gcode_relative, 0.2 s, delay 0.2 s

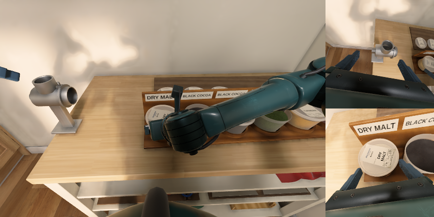R 420 -23 904, 70 13 -70, 19 -98 1, 105. L 418 382 1091, 70 -10 -71, -14 -99 0, 110. Base. Head -2 41. Camera 113 -3 1243, 75 -3 -66, -4 -100 0

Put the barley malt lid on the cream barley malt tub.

T1 G91 G1 X0.1 Y0.3 Z-0.4 A-0.4 B0.3 C0.1 S110.0
